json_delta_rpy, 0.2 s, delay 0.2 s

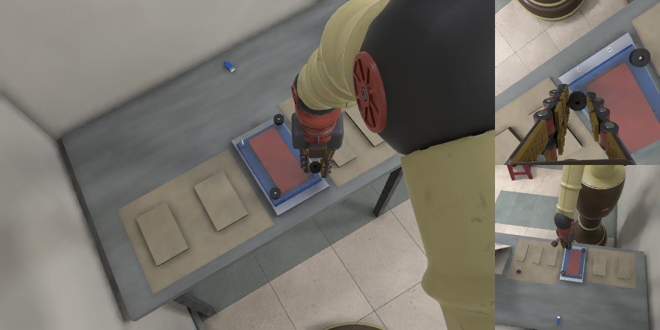R 411 -366 85, -1 1 -100, 85 53 0, 24. Base. Camera 236 -27 900, 33 -29 -90, -82 -55 -13

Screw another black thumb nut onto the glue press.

{"arm": {"position": {"x": -0.6, "y": 1.2, "z": -6.2}, "rotation": {"roll": -0.3, "pitch": -0.1, "yaw": -1.0}, "grip": 0.11}}
